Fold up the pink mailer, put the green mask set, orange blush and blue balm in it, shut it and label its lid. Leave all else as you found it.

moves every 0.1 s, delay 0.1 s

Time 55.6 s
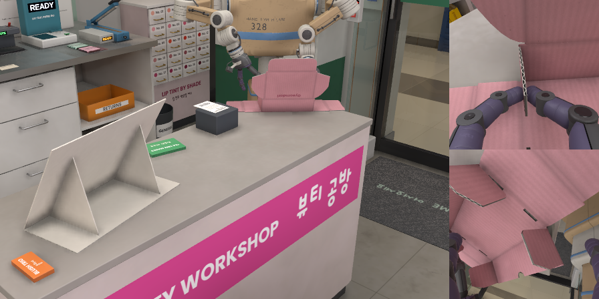C525 R536677791550586498445533576126t500425647i500574647e464605830 L594683778500562422400499499000t500508645i500494646e634600832

R492508504516520481500
R493508503515520482500
R495511499515520482500
R498513495514519482500
R500509496509512489500
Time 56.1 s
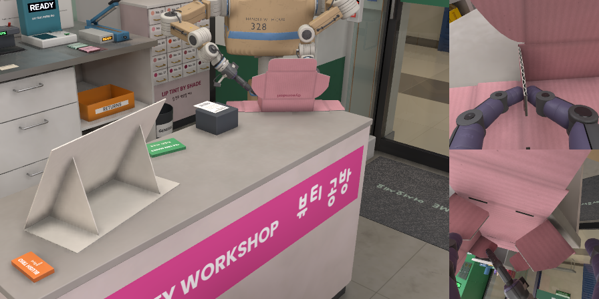C525 R533682791576564497489518598126t500425647i500574647e449621838 L594683778500562422400500499000t500508645i500494646e634600832

hold
hold
hold
hold
hold
hold
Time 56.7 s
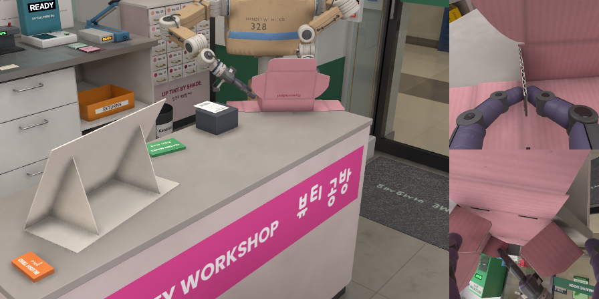C525 R533683790580560495496514599126t500425647i500574647e447626841 L594683778500562422400500499000t500508645i500494646e634600832

R502498501
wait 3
Rt500498499i500502500
Rt500491495i500509496
Rt500482488i500519490
Rt500477483i500524484
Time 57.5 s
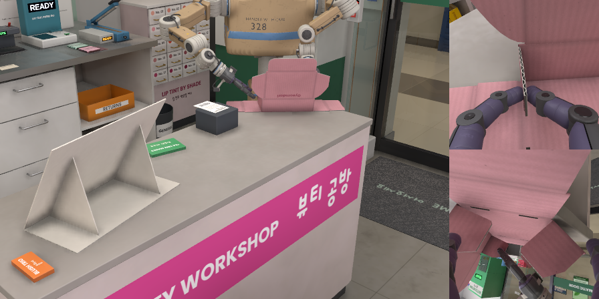C525 R533683790580560495496514599126t500423645i500576646e448626840 L594683778500562422400500499000t500508645i500494646e634600832

Rt500480484i500521485
Rt500489490
hold
hold
hold
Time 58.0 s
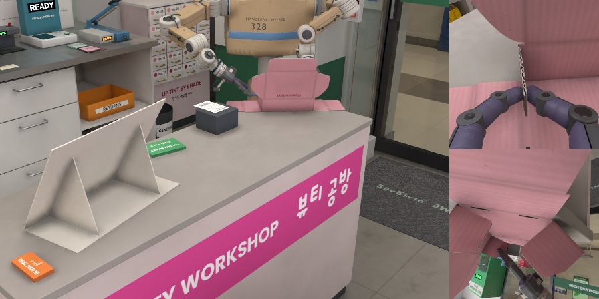C525 R533683790580560495496514599126t500398627i500601629e448626840 L594683778500562422400500499000t500508645i500494646e634600832

R507504495
R514510489
R518510491
R519507495499500500500
R517504499
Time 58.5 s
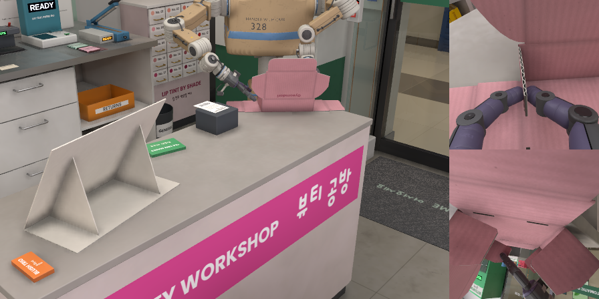C525 R538687786580560495496514599126t500398626i500602629e453628837 L594683778500562422400499499000t500508645i500494646e634600832

R516502501
R515500502
R513500502
R509500503
hold
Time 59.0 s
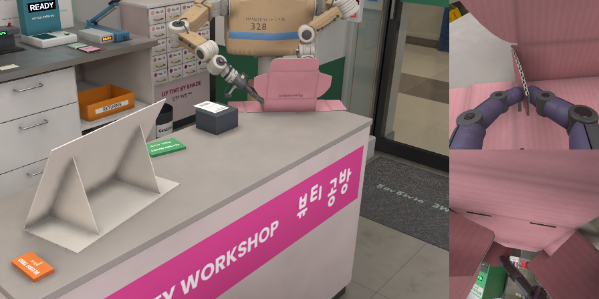C525 R546689786580559494497515599126t500398626i500602629e458630835 L594683778500562422400500499000t500509646i500494646e634600832

hold
R502498501502499500500t500507506i500493504
R501497500t500513510i500487508
R500497499502499500500i500487508
R501498500503498500500t500512509i500488508
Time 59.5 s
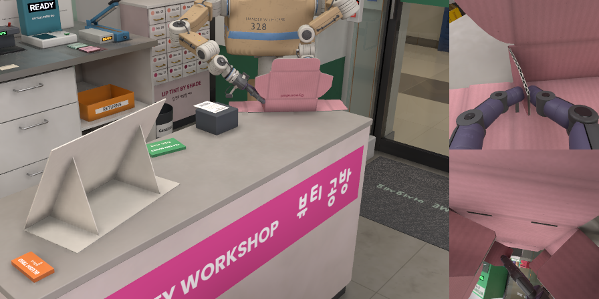C525 R546688785580559494498514599126t500400628i500596632e458630835 L594683778500562422400500499000t500509646i500494646e634600832

R501498500503498501500t500513510i500502499
R501497500503498501500t500513510 Lt500489495i500511496
R502497500t500513509
R501497500502499500500t500515509i500503498
R501498501503499500500t500514508
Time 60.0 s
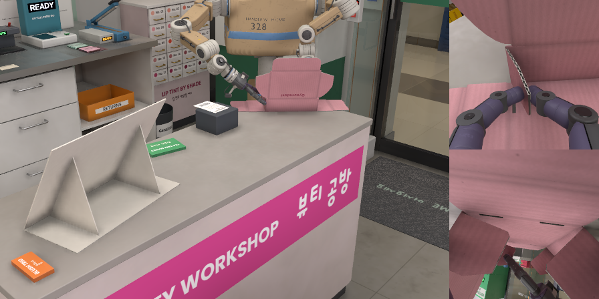C525 R545687784580560496497510599126t500412638i500594634e460629833 L595683778501562422400500499000t500509646i500493646e634601832

R501498500503498501500t500513506
R501497500503498501500t500503501i500495503
R501497500t500501500i500493504
R500496499502499500500t500500499i500492504
R499497499t500505502i500490505
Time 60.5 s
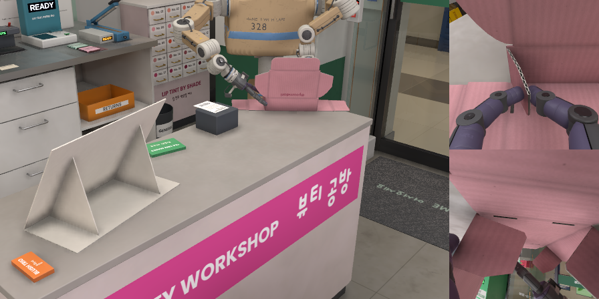C525 R545687782580560499496506600126t500423644i500592636e463628832 L595683778501562422400500499000t500509646i500493646e634601832

R499499500501500500500t500507503i500491505
R500502502t500503502i500492506
R501503502t500502501i500493506
R501503502t500496499i500493505
Rt500497500i500491504
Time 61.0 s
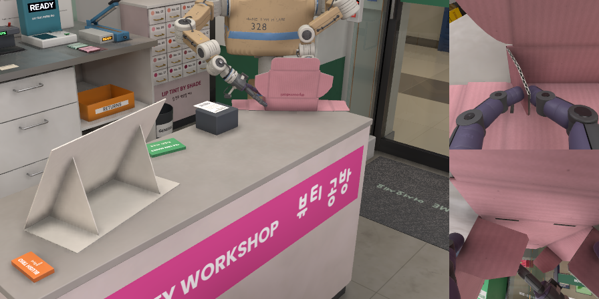C525 R545687782580560501496504600126t500428646i500580643e464627831 L595683778500562422400500499000t500509646i500493646e634601832

Rt500500499i500494503
Rt500503500i500496501
Rt500505502i500491503
Rt500513504i500477505
Rt500519505i500468505
